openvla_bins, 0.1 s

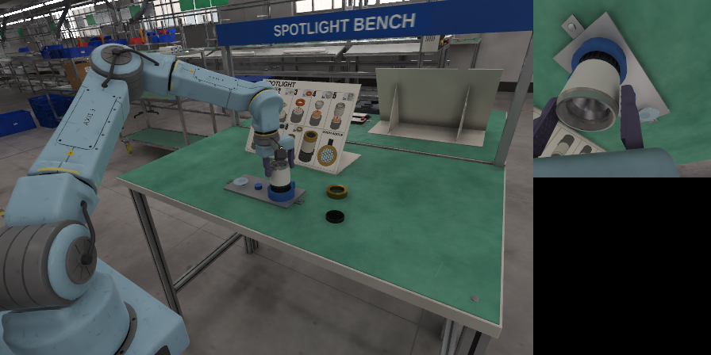R 7 -16 818, 8 88 46, -84 32 -45, 70. Base. Camera 457, -8 -89 -46

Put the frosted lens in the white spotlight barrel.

128 125 126 128 128 128 246 128 128 128
